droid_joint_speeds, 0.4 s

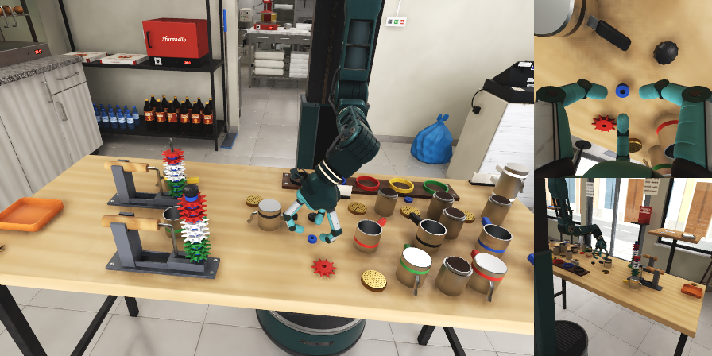R joints 5 5 86 -39 -84 -100, 414 -101 28, 0 0 -100, -11 99 0, 50, tips 0 -33 138, 29 17 138, -29 17 138. Torso joints 839. Base. Camera 1001 -203 521, -86 -2 -51, -4 100 3

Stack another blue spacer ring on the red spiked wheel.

[0.01, 0.03, -0.28, -0.02, 0.19, 0.15, 0.74, 0.000, 0.007, 0.000, -0.005, -0.003, 0.000, 0.005, -0.003, 0.000, 0.000, 0.000, 0.000, 0.000]
